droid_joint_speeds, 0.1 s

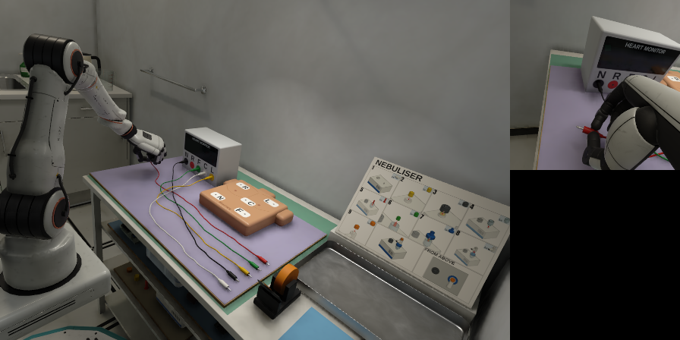R joints -45 19 110 -73 46 116, 595 365 857, 22 26 -94, 86 -51 6, 0, tips 25 51 155, 26 77 157, 9 62 95, -14 59 85, -31 58 77. Torso joints 400. Base. Camera -98 -721 1424, 74 54 -39, 64 -75 16

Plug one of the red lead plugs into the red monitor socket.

[0.01, 0.16, -0.29, 0.17, 0.61, 0.04, 1.00, 0.000, 0.000, 0.000, 0.000, 0.000, 0.000, 0.000, 0.001, -0.010, 0.000, 0.000, 0.000, 0.003, 0.005, -0.009, 0.000, 0.000, 0.000, 0.00]
